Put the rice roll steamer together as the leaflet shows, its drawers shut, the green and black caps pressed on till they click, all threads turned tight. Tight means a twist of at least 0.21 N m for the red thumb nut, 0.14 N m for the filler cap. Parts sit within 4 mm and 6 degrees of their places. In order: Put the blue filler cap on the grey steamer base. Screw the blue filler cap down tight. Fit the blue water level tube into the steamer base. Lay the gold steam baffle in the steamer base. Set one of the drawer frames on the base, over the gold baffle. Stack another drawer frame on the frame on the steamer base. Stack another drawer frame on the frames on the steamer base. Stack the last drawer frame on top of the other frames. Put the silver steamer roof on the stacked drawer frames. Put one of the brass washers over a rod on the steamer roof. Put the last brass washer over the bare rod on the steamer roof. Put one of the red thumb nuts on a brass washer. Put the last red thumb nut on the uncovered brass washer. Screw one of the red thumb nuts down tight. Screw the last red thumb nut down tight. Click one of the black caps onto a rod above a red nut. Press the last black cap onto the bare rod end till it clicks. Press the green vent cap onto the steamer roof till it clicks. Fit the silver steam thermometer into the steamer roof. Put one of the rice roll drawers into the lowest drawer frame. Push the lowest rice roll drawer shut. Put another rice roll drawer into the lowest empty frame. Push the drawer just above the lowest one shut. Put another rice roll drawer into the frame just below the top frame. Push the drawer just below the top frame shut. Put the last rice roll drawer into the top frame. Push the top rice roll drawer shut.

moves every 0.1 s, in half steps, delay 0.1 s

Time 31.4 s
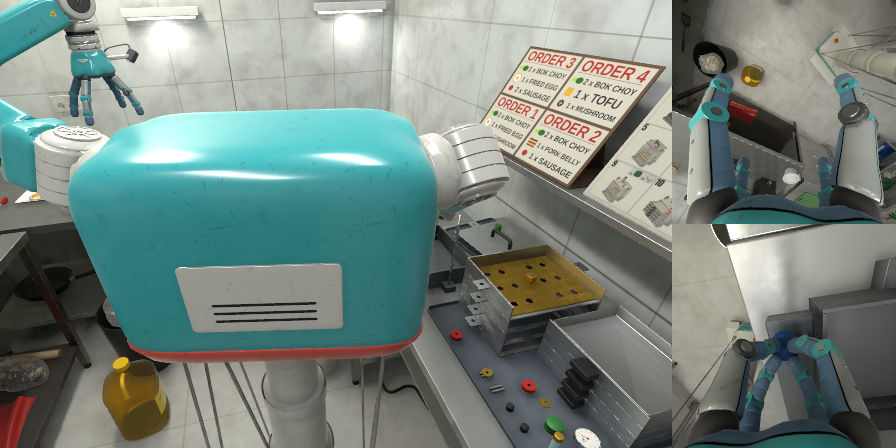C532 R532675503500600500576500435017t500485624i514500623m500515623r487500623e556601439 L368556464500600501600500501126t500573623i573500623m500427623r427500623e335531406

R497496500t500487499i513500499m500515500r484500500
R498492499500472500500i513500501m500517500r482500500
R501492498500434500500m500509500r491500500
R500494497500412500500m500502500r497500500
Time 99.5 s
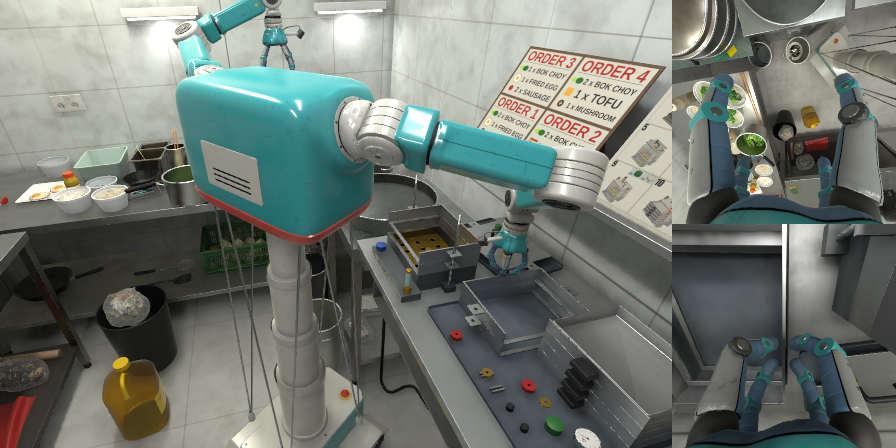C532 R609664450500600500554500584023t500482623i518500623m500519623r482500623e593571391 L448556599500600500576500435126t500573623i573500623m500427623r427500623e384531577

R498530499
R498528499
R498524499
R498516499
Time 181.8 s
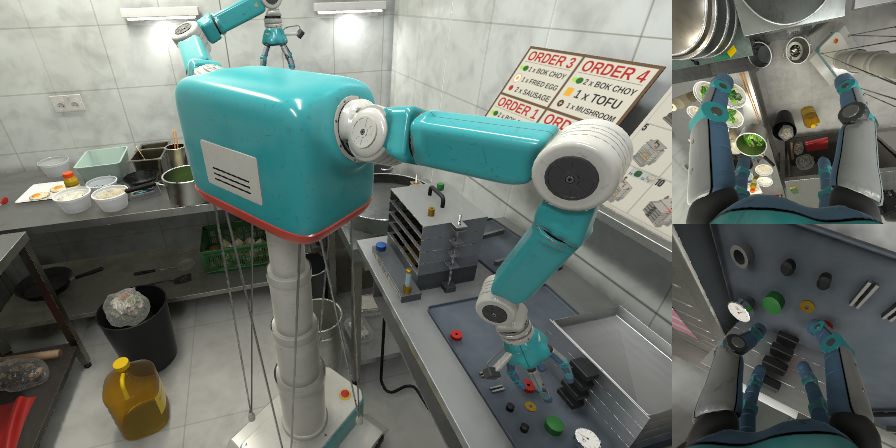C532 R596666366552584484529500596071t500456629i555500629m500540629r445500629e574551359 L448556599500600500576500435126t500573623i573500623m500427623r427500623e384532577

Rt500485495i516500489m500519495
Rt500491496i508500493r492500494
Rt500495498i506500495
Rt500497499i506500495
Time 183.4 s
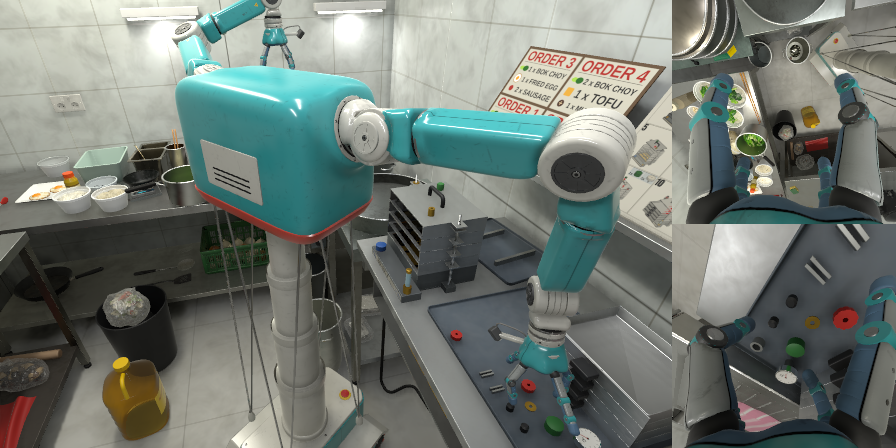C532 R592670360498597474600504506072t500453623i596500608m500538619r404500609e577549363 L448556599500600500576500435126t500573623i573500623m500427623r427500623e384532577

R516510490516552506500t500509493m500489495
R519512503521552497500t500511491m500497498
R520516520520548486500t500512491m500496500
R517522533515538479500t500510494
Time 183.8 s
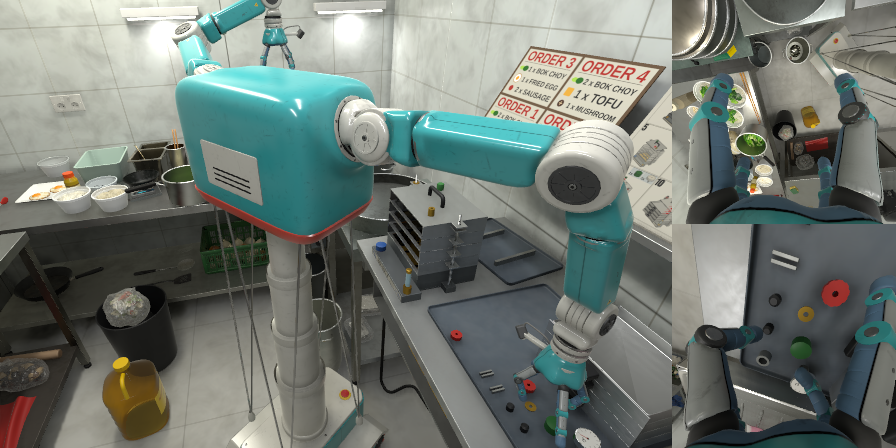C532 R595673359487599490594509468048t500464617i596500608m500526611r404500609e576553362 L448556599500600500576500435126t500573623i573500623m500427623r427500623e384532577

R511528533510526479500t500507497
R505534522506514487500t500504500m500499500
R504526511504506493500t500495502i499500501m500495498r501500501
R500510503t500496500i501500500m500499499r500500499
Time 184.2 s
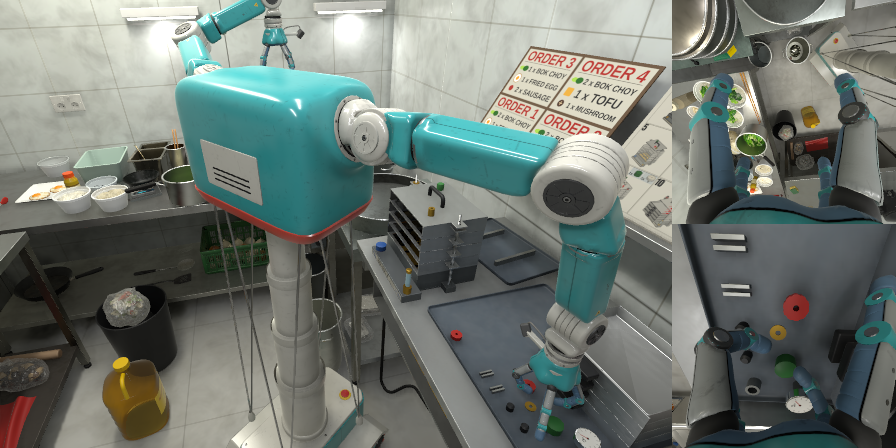C532 R598680365500600500586501449036t500475612i596500608m500524612r404500609e576559361 L448556599500600500576500435126t500573623i573500623m500427623r427500623e384532577

R500500500t500503499
Rm500502501
Rr497500497
R493504499r497500497
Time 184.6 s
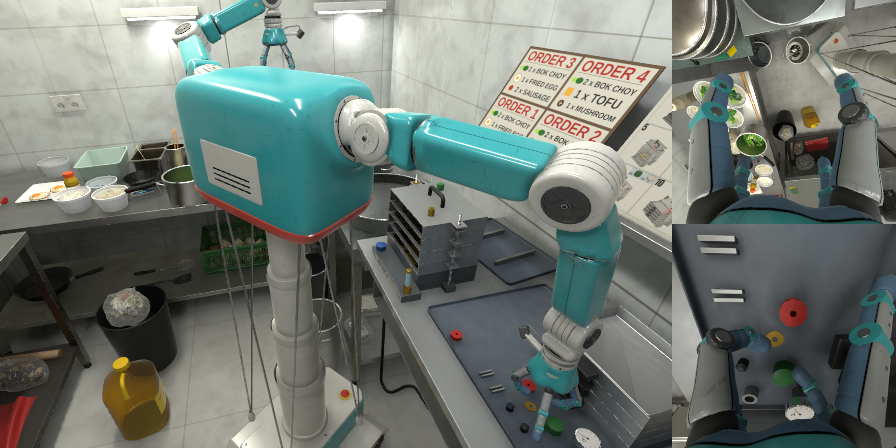C532 R599681366501600501586500449034t500475611i596500609m500523611r406500611e576559361 L447556599500600500576500435126t500573623i573500623m500427623r427500623e384532577

R485512503
R482520506e495520496
R488522505
R494520500
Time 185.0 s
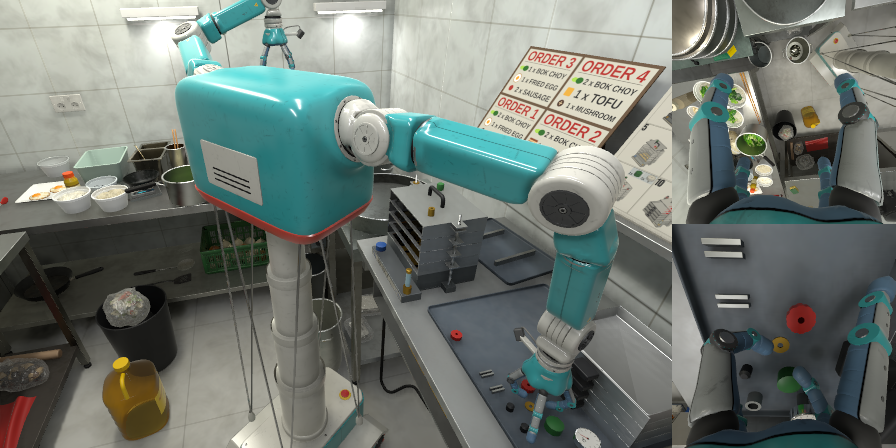C532 R596684366501600501586500449033t500477611i595500610m500523611r407500611e576562361 L448556599500600500576500435126t500573623i573500623m500427623r427500623e384532577

R498514499
R498508499
hold
hold
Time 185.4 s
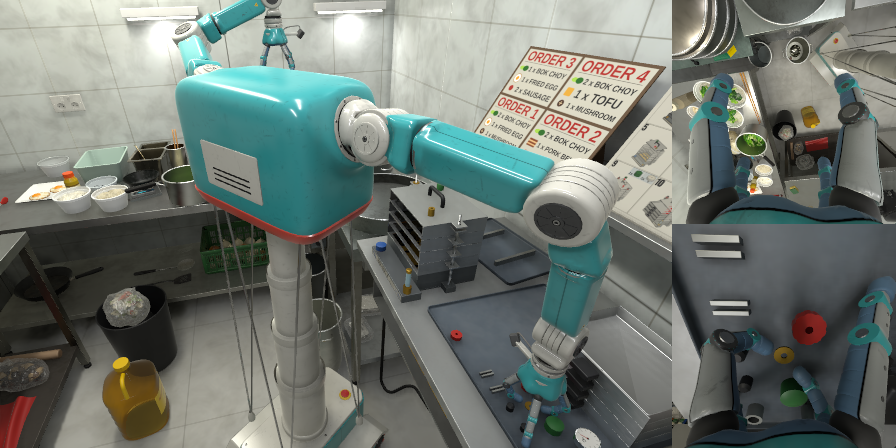C532 R596688366501600501586500449033t500477611i595500610m500523611r407500611e575565361 L448556599500600500576500435126t500573623i573500623m500427623r427500623e384532577

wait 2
R500502500
R500504500
R498504499
R498504499
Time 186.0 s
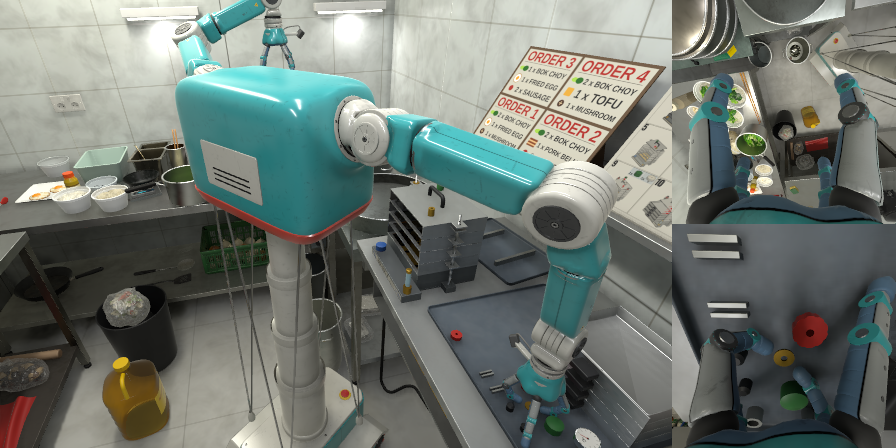C532 R596688366501600501586500449033t500477611i595500610m500523611r407500611e575566361 L448556599500600500576500435126t500573623i573500623m500427623r427500623e384532577

R498504499r498500498
R500498500r497500498
hold
Rr496500496
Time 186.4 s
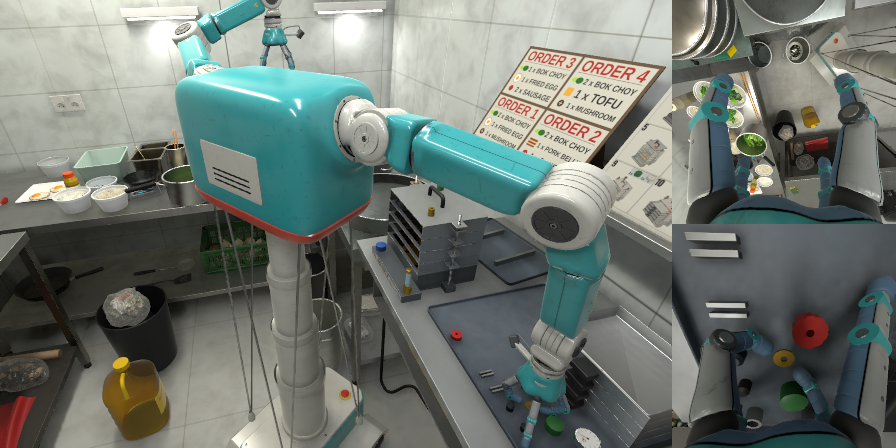C532 R596689366501600500586500449033t500477611i595500610m500523611r406500611e575566361 L447556599501600500576500435126t500573623i573500623m500427623r427500623e384532577

Rr498500498
R498498499
hold
hold
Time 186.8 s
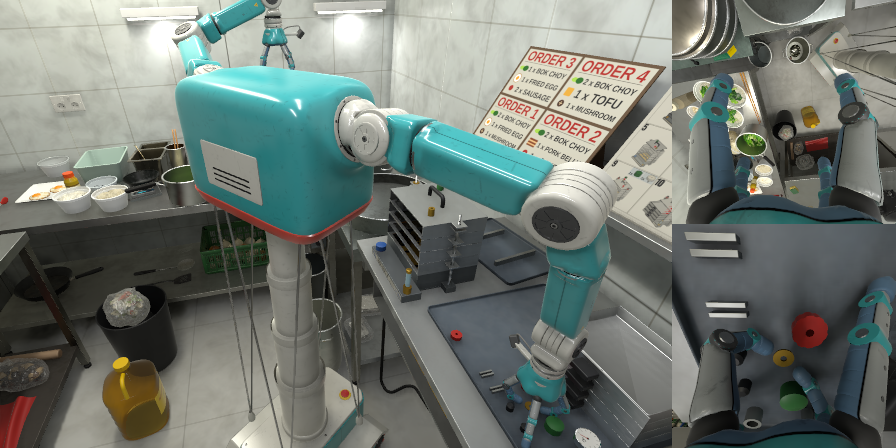C532 R596689366501600501586500449033t500477611i595500610m500523611r403500608e575566361 L448556599500600500576500435126t500573623i573500623m500427623r427500623e384532577

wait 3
Rt500505500i501500499m500495500
hold
R500500500m500495500
Rt500503500m500495500
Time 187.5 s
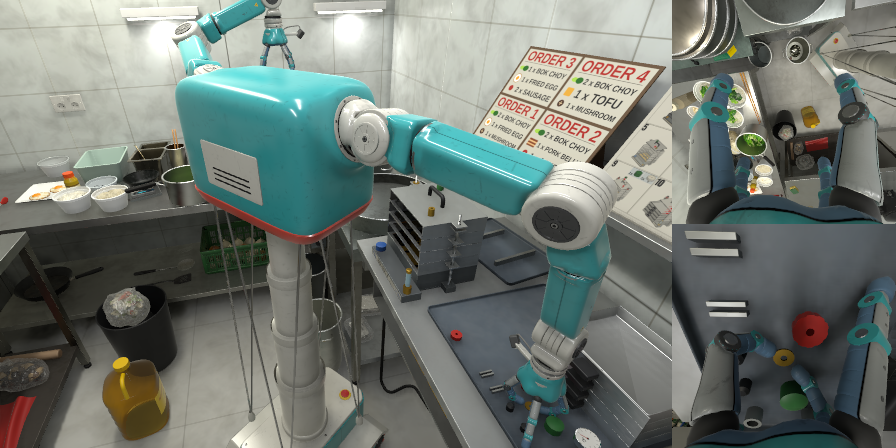C532 R596689366501600500586500449025t500481611i595500610m500520611r403500608e575566361 L448556599500600500576500435126t500573623i573500623m500427623r427500623e384532577

R499500502t500503500m500495500
Rt500503500m500495500
R500502500t500504500m500495500
R500502500t500504500m500495500
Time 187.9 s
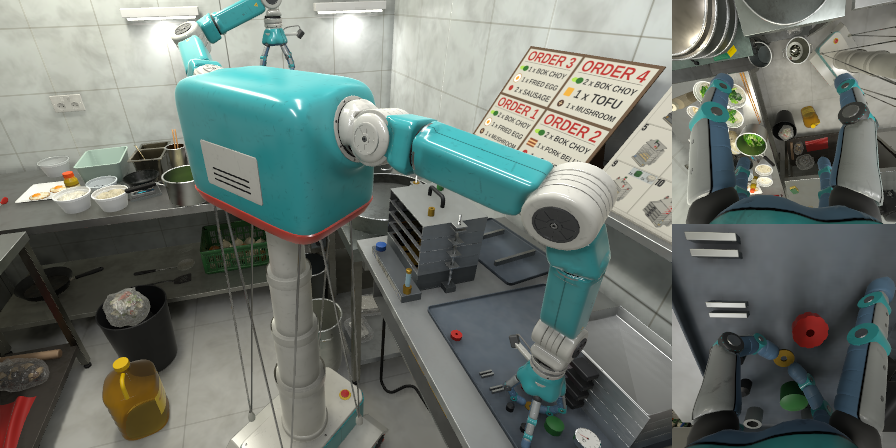C532 R596689366501600500586500449018t500484611i595500610m500515611r403500608e575566361 L447556599500600500576500435126t500573623i573500623m500427623r427500623e384532577

Rt500499500m500499500
Rt500501498i501500499m500496497r502500502
Rt500503497i498500502m500494496r505500504
R497502500i496500504m500495497
R497502500i495500504r505500504
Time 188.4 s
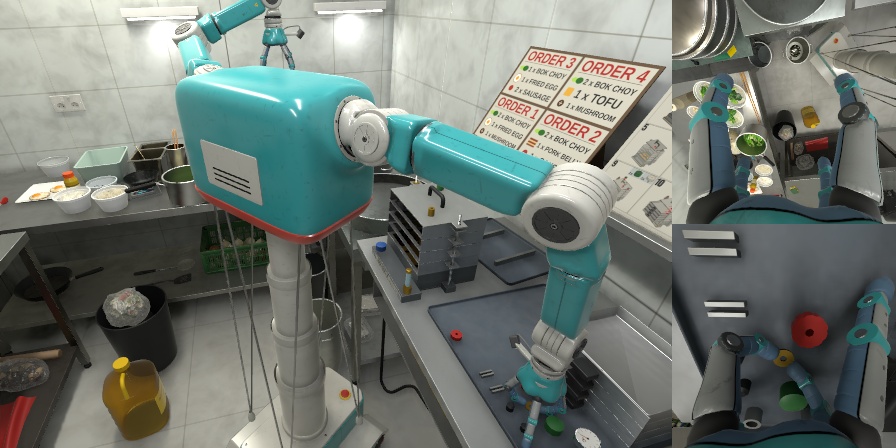C532 R596689366501600500586500449017t500484610i594500611m500514611r405500610e575566361 L448556599500600500576500435126t500573623i573500623m500427623r427500623e384532577

Ri495500504r505500504
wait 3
R497504500i495500504r505500504
hold
hold
R498502499
R497498500
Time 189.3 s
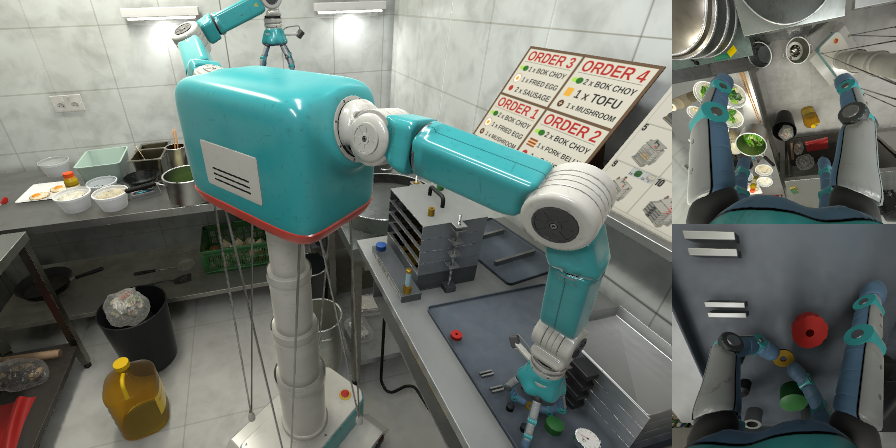C532 R596689366501600500586499449017t500484611i591500613m500514611r407500611e575567361 L447556599501600500576500435126t500573623i573500623m500427623r427500623e384532577

R497496500
R500494500
R500490500r505500504
R498484499r505500504
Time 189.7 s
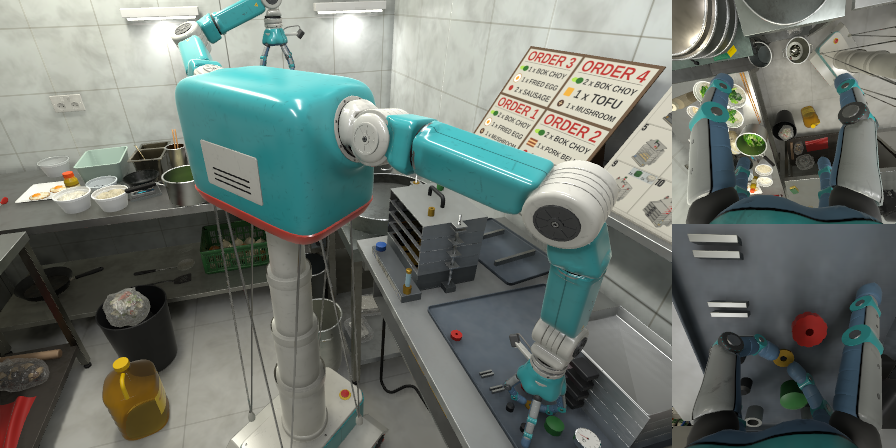C532 R596688367501600501586500449017t500484611i588500615m500514611r410500614e575565361 L448556599500600500576500435126t500573623i573500623m500427623r427500623e384532577

R498472499r505500503
R499460502499498502500r502500501
R497452513497490503500
R491448526495480506500t500503499r503500502
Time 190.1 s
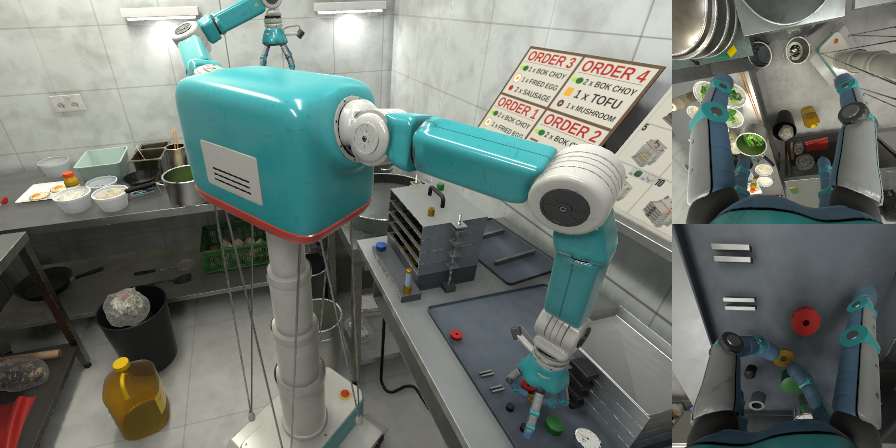C532 R595681367500600500587500450016t500484611i587500616m500514611r415500617e576560361 L448556599500600500576500435126t500573623i573500623m500427623r427500623e384532577

R484444547494466510500
R480438564492454512500
R478432581495442509500t500503498m500495497
R481428594500434506500t500502499m500497499
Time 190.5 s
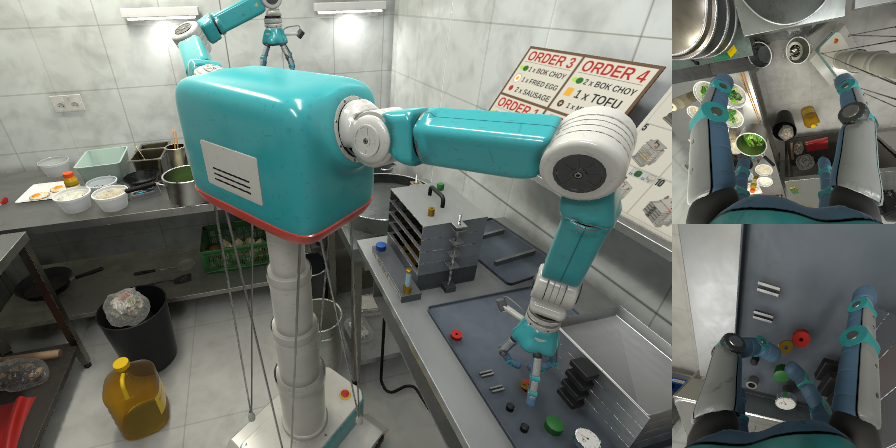C532 R592669378494600493597504477010t500487610i587500616m500510609r418500619e578549364 L448556599500600500576500435126t500573623i573500623m500427623r427500623e384532577

R483430598505430504500t500501502i509500492m500500503r486500489
R490456562503456503500t500503502m500499503
Rm500498502r488500491
R500498500502498501500t500505500m500496501
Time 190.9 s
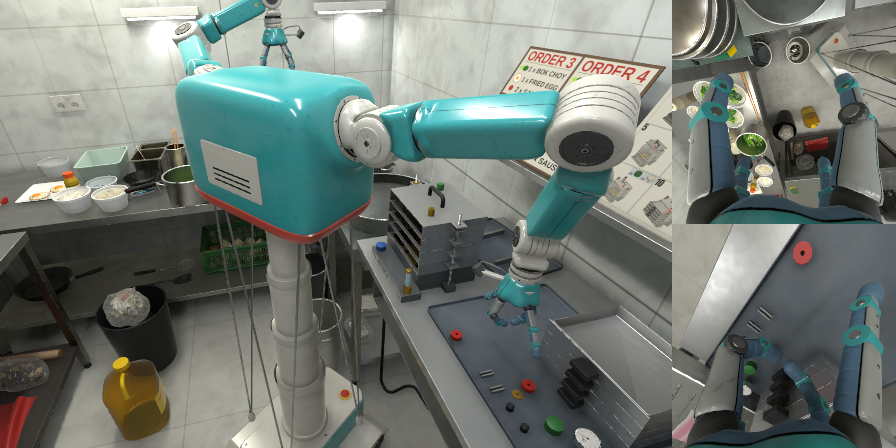C532 R588657394494600492598507516007t500489611i591500613m500509611r407500611e578540367 L447556600500600500576500435126t500573623i573500623m500427623r427500623e384532577

Rt500505500m500495500
Rt500505500m500495500
Rt500504500
R500488497500506500500t500501500m500501500
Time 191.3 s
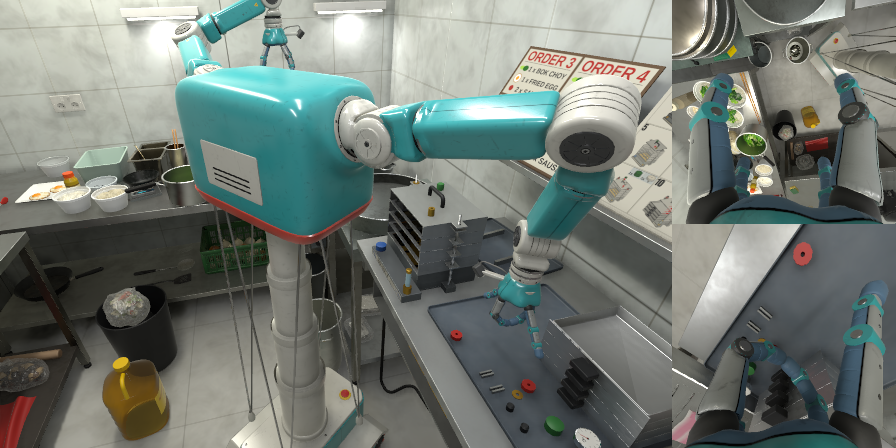C532 R588657394494600493598507517000t500494612i592500612m500505612r404500608e578540367 L447556599500600500576500435126t500573623i573500623m500427623r427500623e384532577

R499476492500512497500t500492500m500509500
R497484485500526497500t500484499m500516499
R495506478500542497500t500483500m500516499
R496526468500560494500t500489500
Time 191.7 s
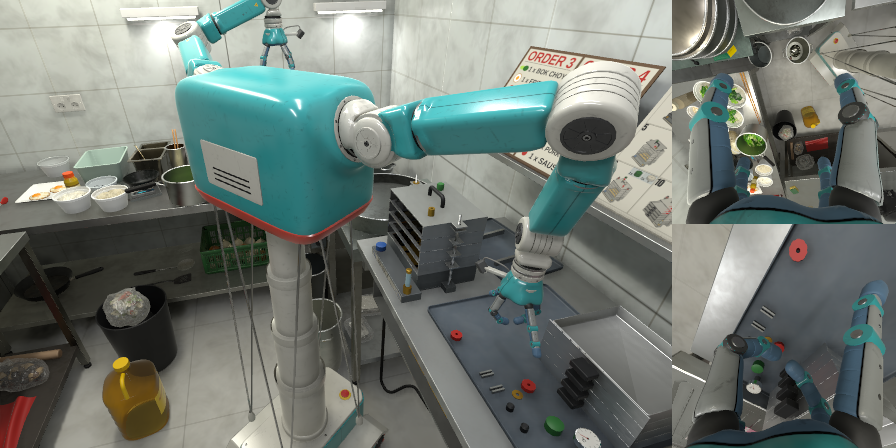C532 R588655392495600493600506502017t500484612i592500612m500515611r404500608e578537368 L447556599500600500576500435126t500573623i573500623m500427623r427500623e384532577

R492536459501574493500
R493542455501584493500t500499499
R495548451501592493500
R495548454502588494500
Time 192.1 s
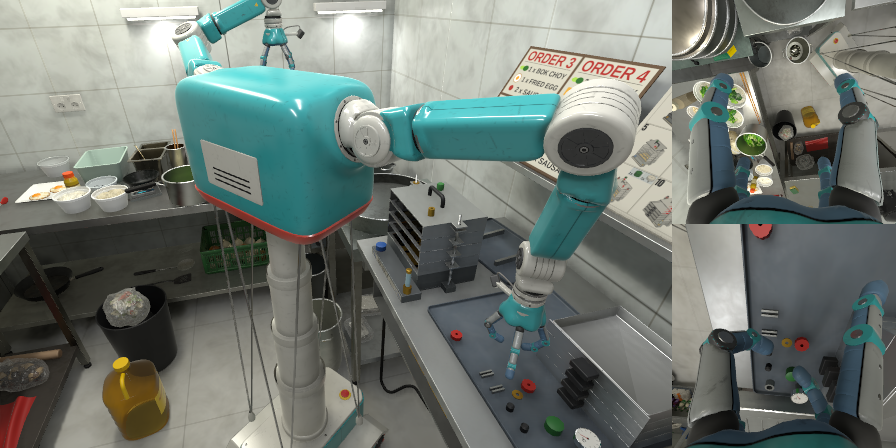C532 R587664383497600496585501447033t500477611i592500612m500523611r404500608e578541366 L448556599500600500576500435126t500573623i573500623m500427623r427500623e384532577

R495544459504576495500
R503538469503562497500
R514532480500546497500
R516534490500532497500
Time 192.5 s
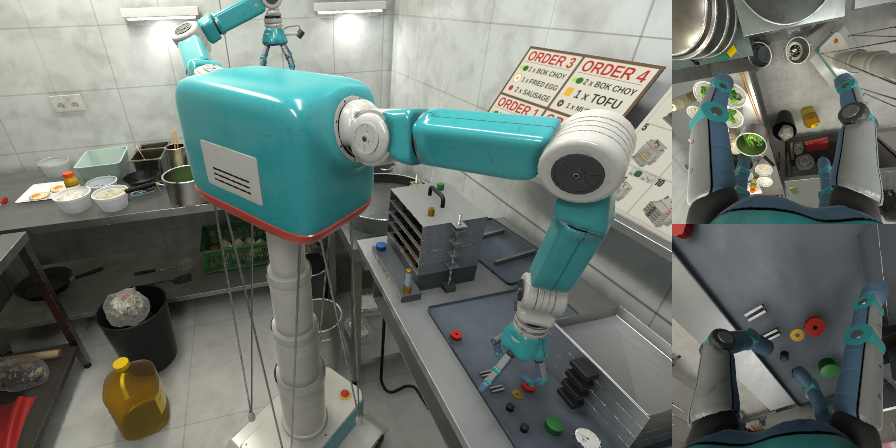C532 R588673375499600499546500411033t500477611i592500612m500523611r404500608e577549363 L448556599500600500576500435126t500573623i573500623m500427623r427500623e384532577

R512542495501520498500
R508532496
R503512497500502500500
hold
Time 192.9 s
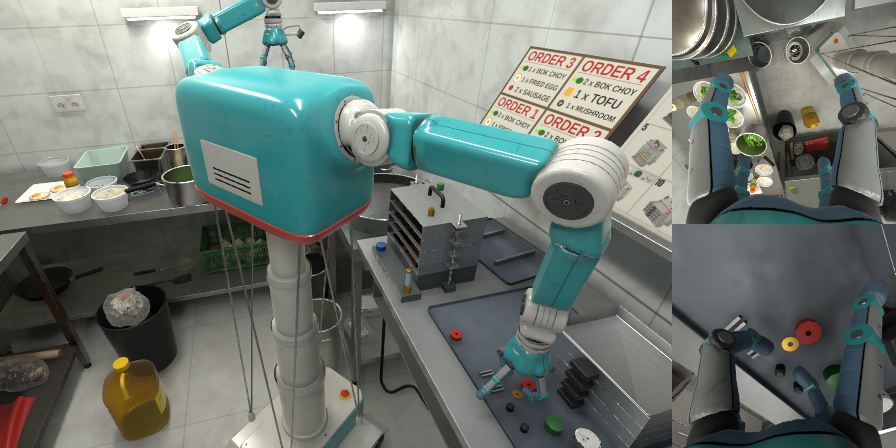C532 R590681374500600500534500406033t500477611i592500612m500523611r404500608e576558361 L448556599500600500576500435126t500573623i573500623m500427623r427500623e384532577

hold
R504508495
R509518492
R508522494
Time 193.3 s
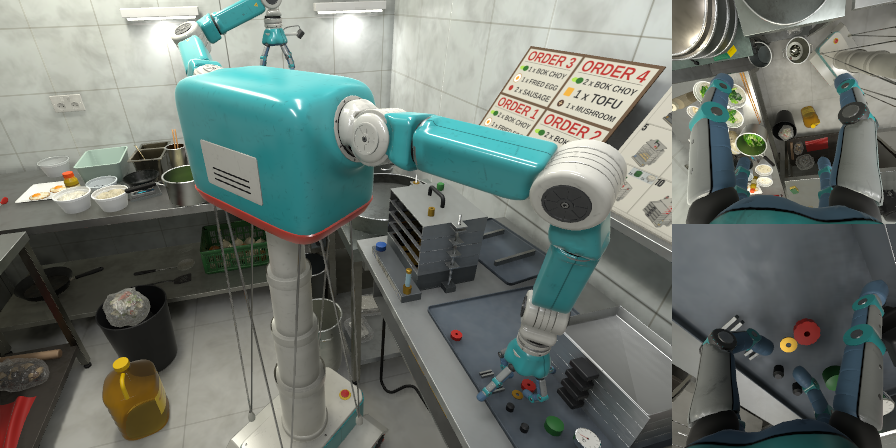C532 R591682374500600500534500406033t500477611i592500612m500523611r404500608e576559361 L447556599500600500576500435126t500573623i573500623m500427623r427500623e384532577

R503522497
R501518498
R501514498
R501506498
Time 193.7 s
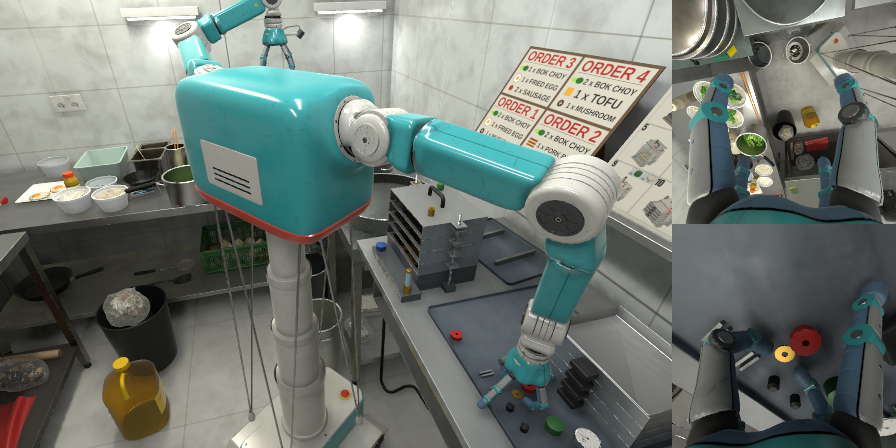C532 R592687373500600500534500406033t500477611i592500612m500523611r404500608e576564361 L447556599500600500576500435126t500573623i573500623m500427623r427500623e384532577

hold
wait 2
R498500499
R498504499
R500504500
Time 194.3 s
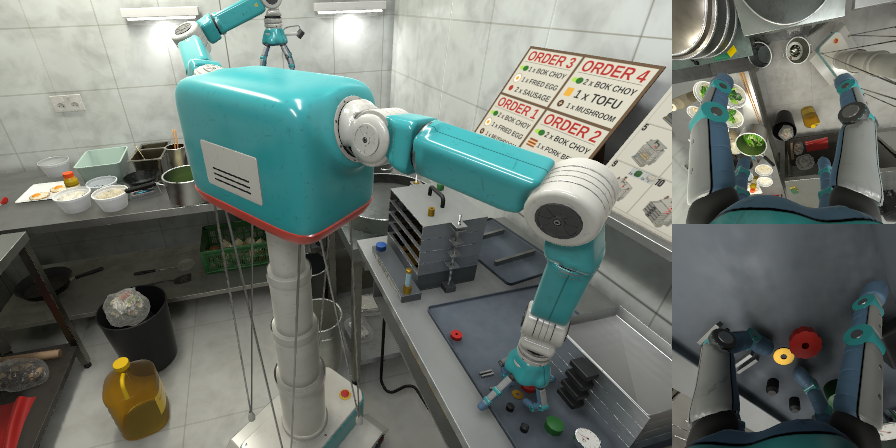C532 R592688373500600500534500406033t500477611i592500612m500523611r404500608e576566361 L448556599500600500576500435126t500573623i573500623m500427623r427500623e384532577

R500504500i504500496
R500504500i504500496
R500498500i505500496
Rt500500501i505500495m500501501
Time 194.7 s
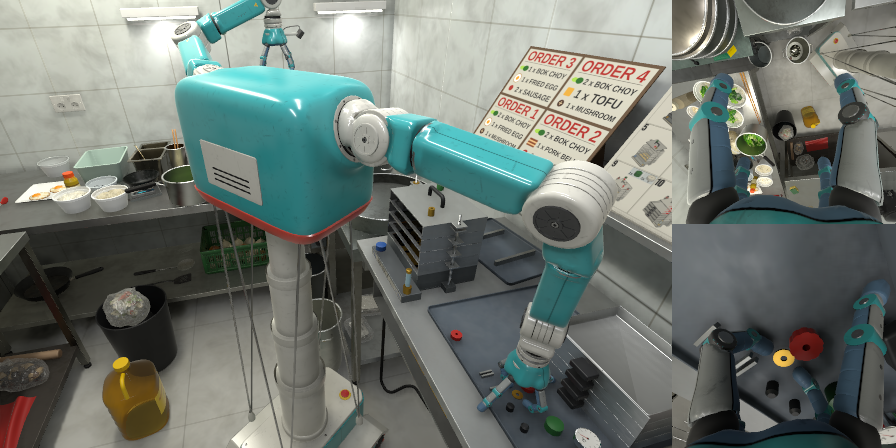C532 R592689373500600500534500406033t500477611i593500611m500523610r404500608e576566361 L447556599501600500576500435126t500573623i573500623m500427623r427500623e384532577

hold
Ri503500497
Ri502500498
hold
Ri502500498
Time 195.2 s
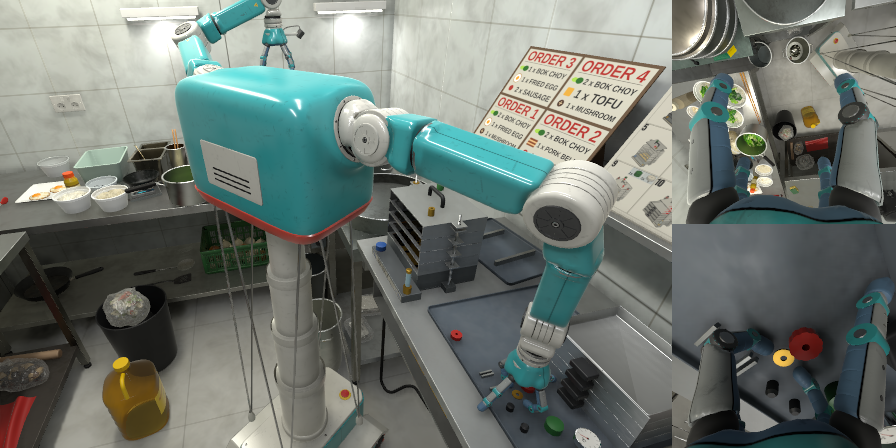C532 R592689373500600500534500406033t500477611i594500610m500523611r404500608e576566361 L447556599500600500576500435126t500573623i573500623m500427623r427500623e384532577

hold
hold
Ri502500498
Rt500499500m500501501
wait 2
Rt500505500m500495500
R500500500
R500502500
Rt500504500m500495500
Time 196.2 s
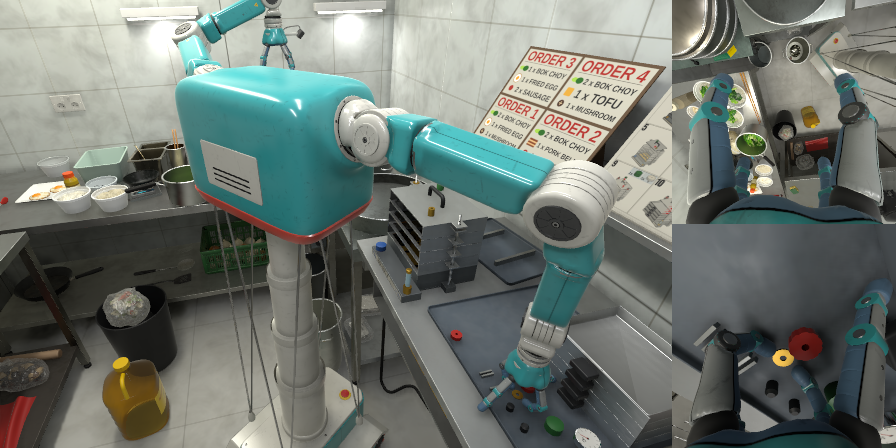C532 R592689373500600500534500406026t500481611i594500611m500520611r404500608e576566361 L447556599500600500576500435126t500573623i573500623m500427623r427500623e384532577

hold
R498502499t500503500m500496500
Rt500504500m500496500
Rm500496500
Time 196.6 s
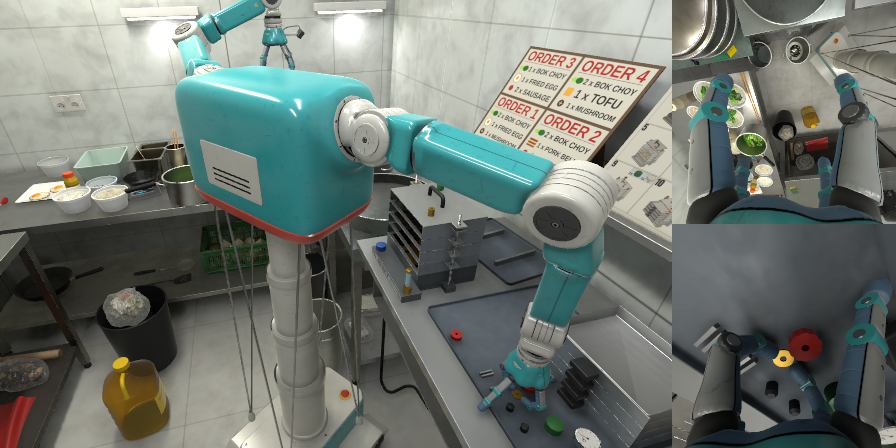C532 R592689373500600500534500406020t500484611i594500611m500516611r404500608e576566361 L447556599500600500576500435126t500573623i573500623m500427623r427500623e384532577

Rt500504500m500496500
Rt500500499m500499500
R498504499t500502498i501500499m500495497r502500502
Ri498500502r505500504
R497502500i496500503r507500505
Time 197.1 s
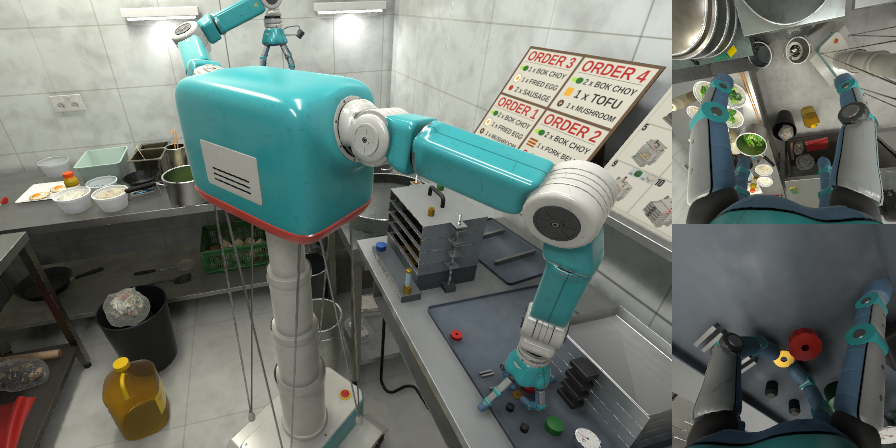C532 R592689373500600500534500406017t500485611i594500611m500515610r404500609e576566361 L447556599500600500576500435126t500573623i573500623m500427623r427500623e384532577

Rt500503499i495500504r506500504
Ri494500504r505500504
Rr506500504
hold
hold
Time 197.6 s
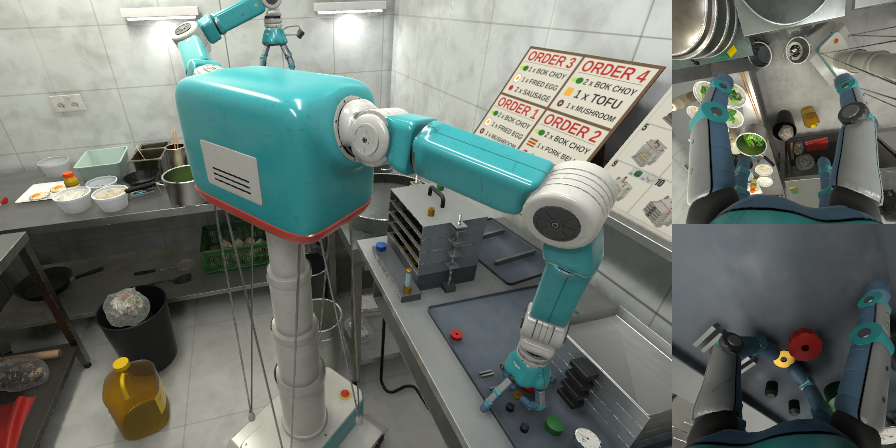C532 R592689373500600500534500406017t500485611i592500612m500515610r413500615e576566361 L447556599501600500576500435126t500573623i573500623m500427623r427500623e384532577

Rr506500504
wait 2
R497500500
R497498500
R500494500
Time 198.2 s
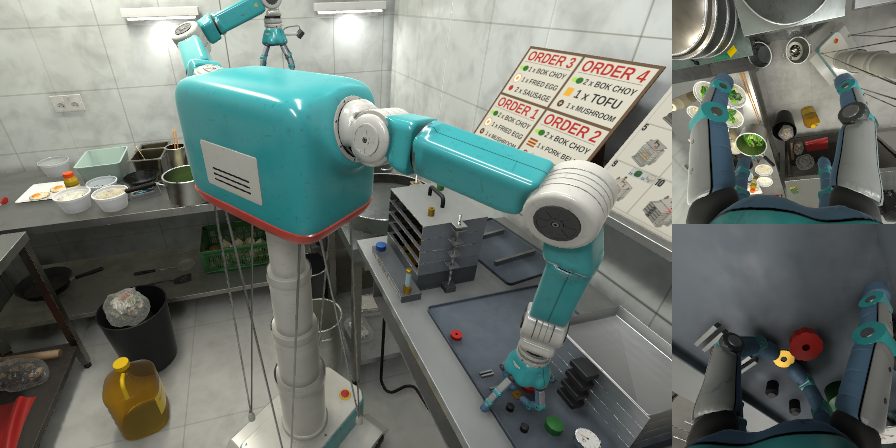C532 R592689373500600500534500406017t500485611i592500612m500515610r413500616e576566361 L447556599500600500576500435126t500573623i573500623m500427623r427500623e384532577

R500492500
R500488500i494500504m500496498
R500484500i494500504r502500501
R500480500
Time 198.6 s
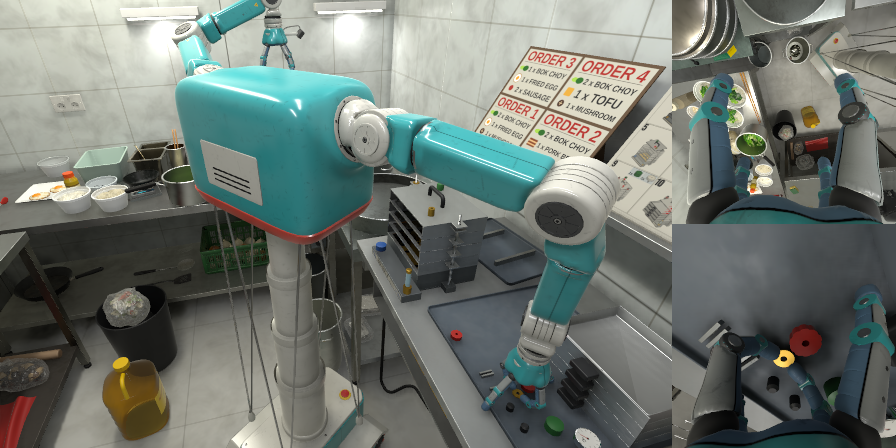C532 R592687373500600500534500406017t500485611i587500615m500515611r416500618e576565361 L447556599500600500576500435126t500573623i573500623m500427623r427500623e384532577

R500478500
R500486500r499500499
hold
hold
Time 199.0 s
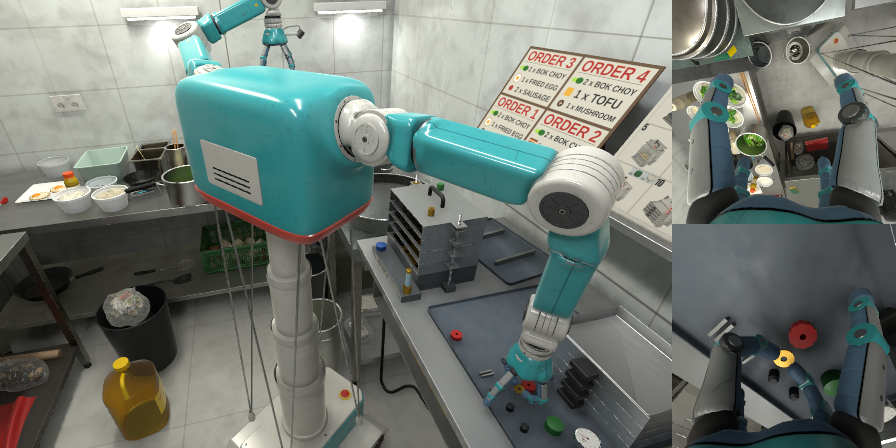C532 R592684373500600500534500406017t500485611i584500617m500515611r417500618e576561361 L447556599500600500576500435126t500573623i573500623m500427623r427500623e384532577

R496482502500496500500
R492466509500490500500
R485456521500476500500r501500501
R474454533500460500500i499500501
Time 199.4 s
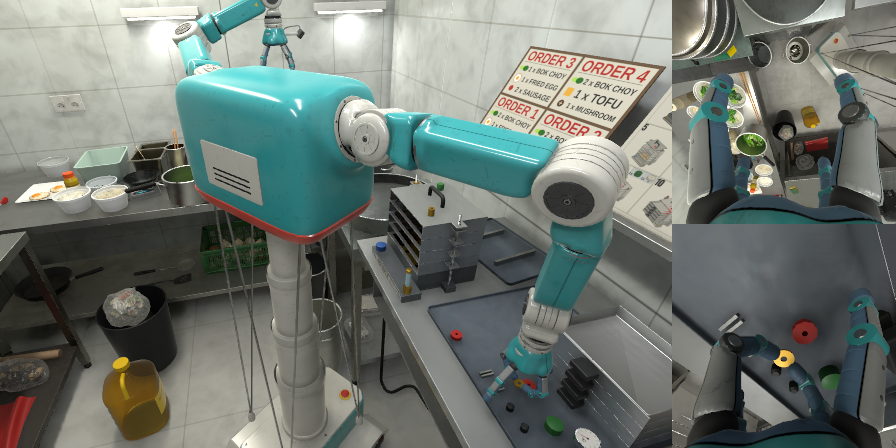C532 R591679375500600500539500408017t500485611i584500617m500515611r416500617e577558362 L448556599500600500576500435126t500573623i573500623m500427623r427500623e384532577

R472452545500448500500
R473450556501442498500i498500501m500495498r502500501
R482450561501440498500t500503498
R490450562500438500500t500503498i498500501m500495498r502500501
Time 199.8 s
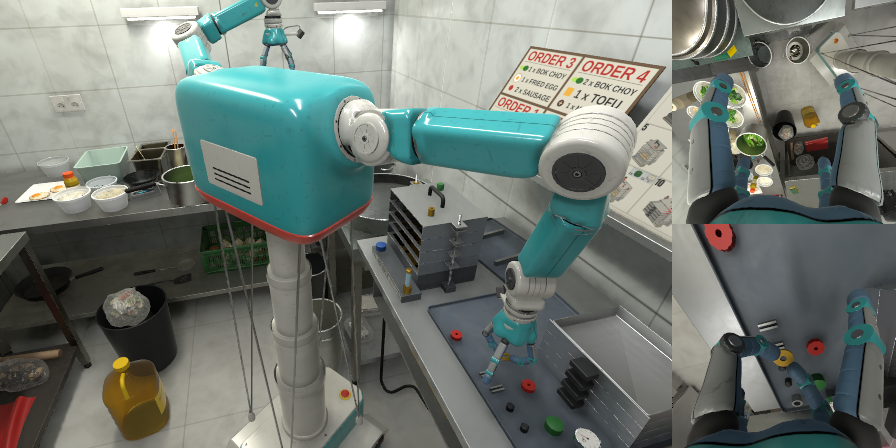C532 R585669385501600500572499431013t500487610i582500619m500513610r418500619e577548363 L448556599500600500576500435126t500573623i573500623m500427623r427500623e384532577

R495450564500438500500t500502499i498500501m500497498r502500501
R498452564502440501500t500501502i515500490m500499502r485500489
R500470540502462501500t500502502m500498502r485500489
Rt500503502
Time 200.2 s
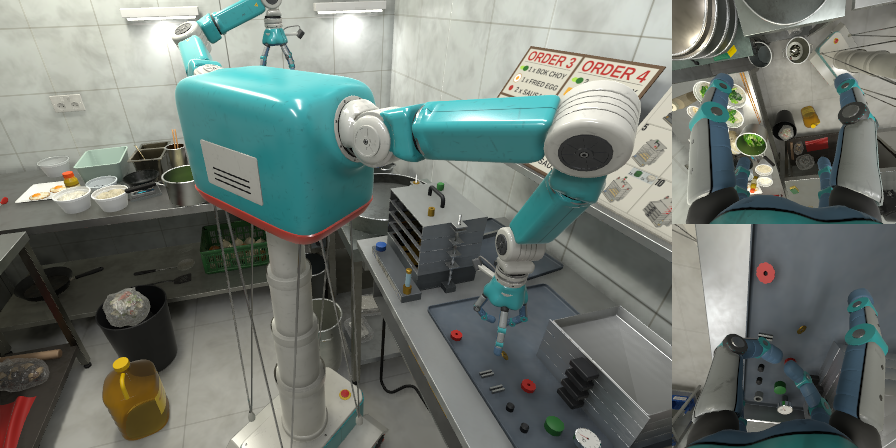C532 R584659399500600500595500469008t500489610i588500615m500510610r413500615e578542366 L448556599500600500576500435126t500573623i573500623m500427623r427500623e384532577

R498498499500500500500t500504501m500496501
Rt500505500m500496500
Rt500505500m500495500
R500498500500500500500t500501499m500499499
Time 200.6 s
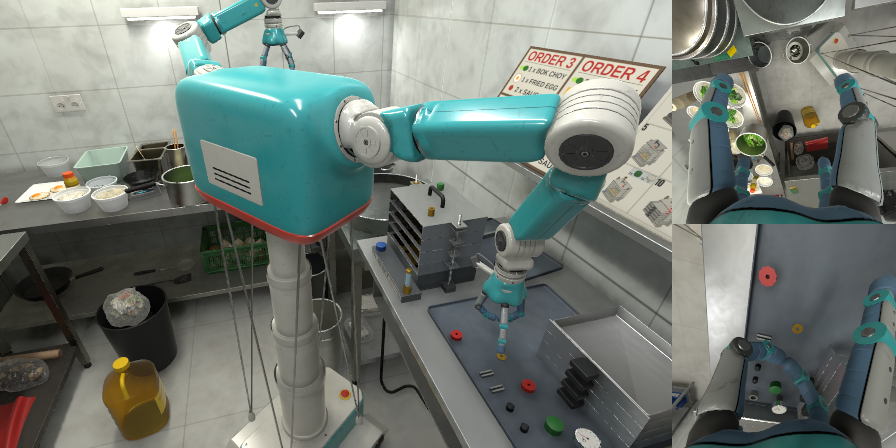C532 R584659399500600500596500471000t500494611i596500609m500506611r404500609e578541366 L448556599500600500576500435126t500573623i573500623m500427623r427500623e384532577

R501488498500496500500t500497500m500503500
R503476500500490500500t500490501m500510500
R506486500500476500500t500485501m500515500
R510510498500462500500t500486500m500515500
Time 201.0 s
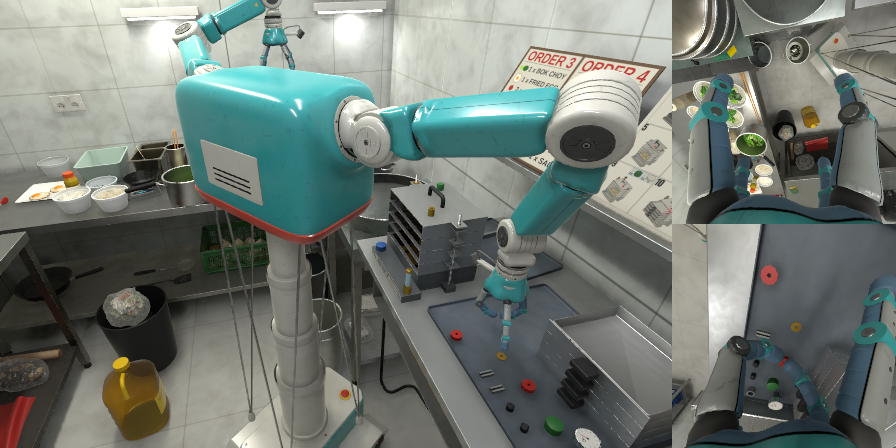C532 R585656399500600500597500477009t500488612i596500609m500511611r404500608e578539367 L448556599500600500576500435126t500573623i573500623m500427623r427500623e384532577

R515534497500446500500
R521546497500432500500t500496499
R521552497500426500500
R518554497501426498500
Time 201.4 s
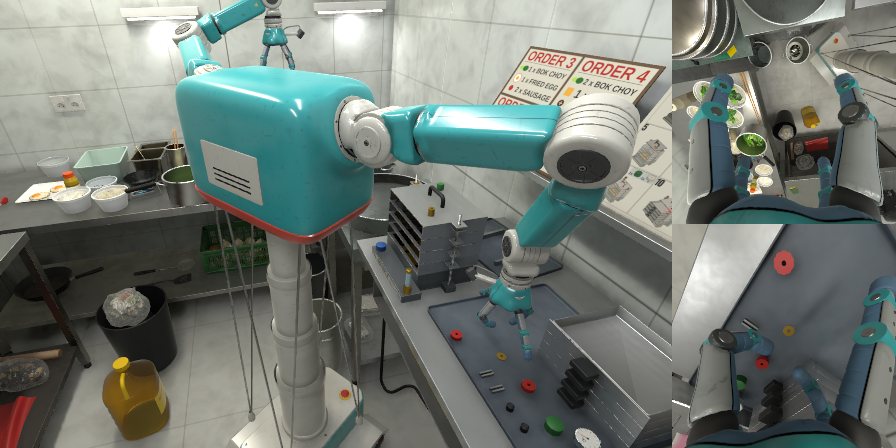C532 R588664399500600500598500520033t500477611i596500609m500523611r404500608e579546366 L448556599500600500576500435126t500573623i573500623m500427623r427500623e384532577

R517548499501438498500
R514540499500452500500
R510542498498466499500
R504546498498480499500
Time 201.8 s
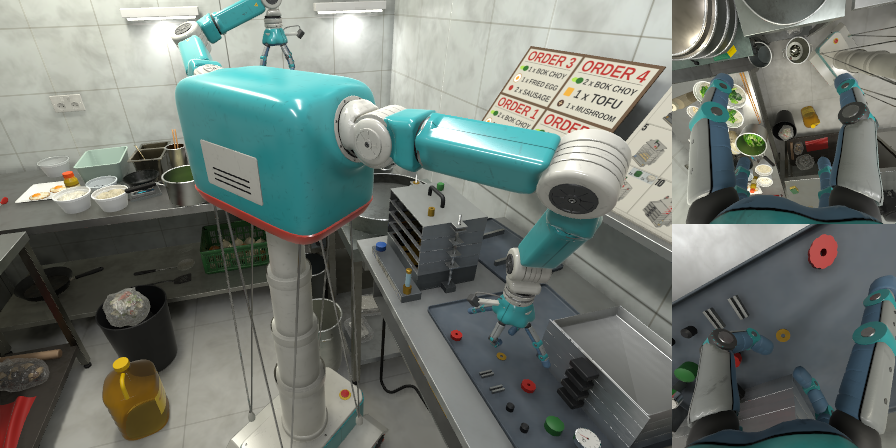C532 R592675399500600500581500559034t500477611i596500609m500523611r404500608e580557366 L448556599500600500576500435126t500573623i573500623m500427623r427500623e384532577

R500534500500492500500
R500514500
hold
hold
